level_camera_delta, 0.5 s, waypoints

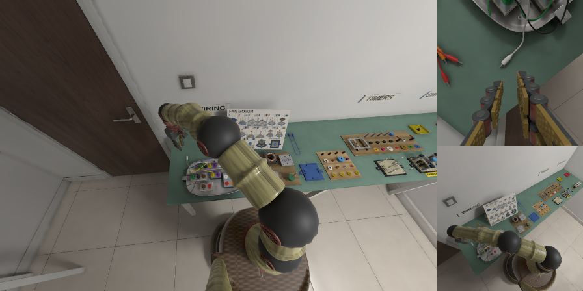R -236 756 506, -1 100 0, -56 0 -83, 20. Base. Camera 933, 0 83 56, 100 0 0

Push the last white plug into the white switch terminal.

R511592490499567500500 B500500500
